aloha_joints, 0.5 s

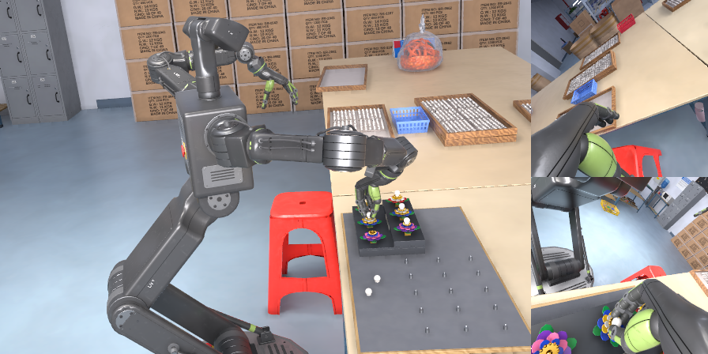R joints 97 50 -114 96 -48 66 93, 405 -186 72, -1 -1 -100, -46 89 -1, 8, tips 15 35 124, 21 58 126, 4 57 125, -12 52 122, -28 54 110. L joints 60 121 -49 124 104 -57 11, 314 456 253, 0 0 -100, -100 0 0, 96, tips 15 12 123, 21 -106 124, 4 -106 125, -13 -107 122, -28 -104 102. Torso joints 347. Base. Camera -153 -1725 815, 17 92 -35, 97 -21 -9
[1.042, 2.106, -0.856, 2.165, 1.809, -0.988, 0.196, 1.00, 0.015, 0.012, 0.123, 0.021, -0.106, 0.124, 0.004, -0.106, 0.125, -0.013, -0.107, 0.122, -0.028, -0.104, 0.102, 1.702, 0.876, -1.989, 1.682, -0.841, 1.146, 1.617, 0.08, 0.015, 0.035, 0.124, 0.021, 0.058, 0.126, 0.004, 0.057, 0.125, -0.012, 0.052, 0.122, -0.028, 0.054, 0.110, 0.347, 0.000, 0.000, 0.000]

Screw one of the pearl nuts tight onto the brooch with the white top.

[1.041, 2.105, -0.855, 2.165, 1.808, -0.988, 0.197, 1.00, 0.015, 0.012, 0.123, 0.021, -0.106, 0.124, 0.004, -0.106, 0.125, -0.013, -0.107, 0.122, -0.028, -0.104, 0.102, 1.761, 1.011, -2.059, 1.865, -0.965, 0.842, 2.036, 0.13, 0.015, 0.031, 0.124, 0.021, 0.061, 0.126, 0.004, 0.061, 0.125, -0.012, 0.056, 0.122, -0.028, 0.058, 0.110, 0.347, 0.000, 0.000, 0.000]
